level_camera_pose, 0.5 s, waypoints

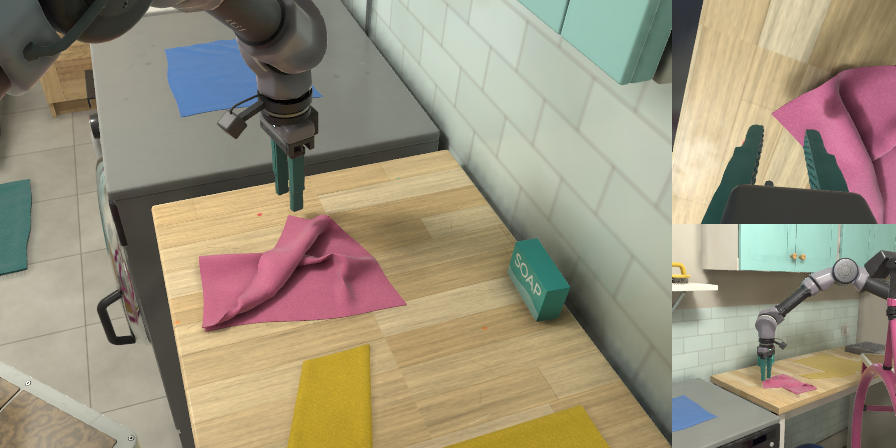R -58 611 720, 0 100 -1, 54 0 -84, 32. Camera 1514, 1 68 73, 100 -2 0
R486653430500600499554500416032

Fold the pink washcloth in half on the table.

R486663431500600500551500414032
